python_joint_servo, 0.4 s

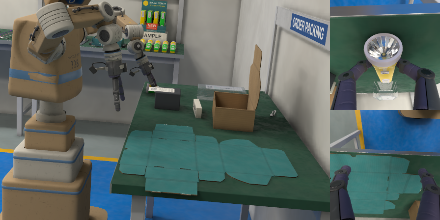R joints 153 63 -122 133 -84 21 66, 330 -374 912, 20 0 -98, 0 100 0, 126, tips 0 -74 146, 0 74 147. L joints 121 60 -123 127 -61 -23 63, 436 348 801, 50 0 -87, 0 100 0, 30, tips 0 23 145, 0 -24 146. Torso joints 352. Base. Camera 493 -2064 1347, 0 97 -26, 100 2 8
right.servo_j([2.668, 1.095, -2.134, 2.320, -1.466, 0.372, 1.144])
right.gripper.move(0.126)
right.move_thumb(0.000, -0.074, 0.146)
right.move_index(0.000, 0.074, 0.147)
left.servo_j([2.112, 1.039, -2.149, 2.225, -1.065, -0.394, 1.097])
left.gripper.move(0.030)
left.move_thumb(0.000, 0.023, 0.145)
left.move_index(0.000, -0.024, 0.146)
torso.move(0.352)
base.move(0.000, 0.000, 0.000)

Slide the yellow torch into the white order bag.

left.servo_j([2.118, 1.028, -2.128, 2.175, -1.060, -0.363, 1.057])
left.gripper.move(0.016)
left.move_thumb(0.000, 0.001, 0.136)
left.move_index(0.000, 0.009, 0.132)
